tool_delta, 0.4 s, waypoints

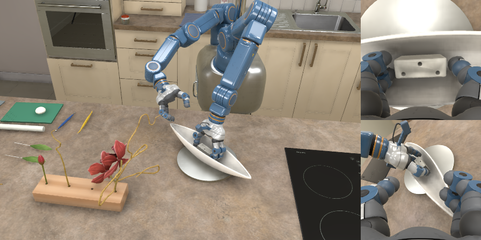R -6 727 1113, 49 37 -79, -78 60 -20, 60, tips 0 -42 116, 15 41 117, -15 40 117. L 105 817 984, -27 93 -23, -65 0 76, 78, tips 0 51 116, 15 -49 117, -15 -51 118. Camera 871, 0 57 82, 100 -1 0

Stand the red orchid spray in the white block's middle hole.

R499500501500500500501t500500500i500500500m500500500 L503500493500500500502t500501500i500500500m500497499
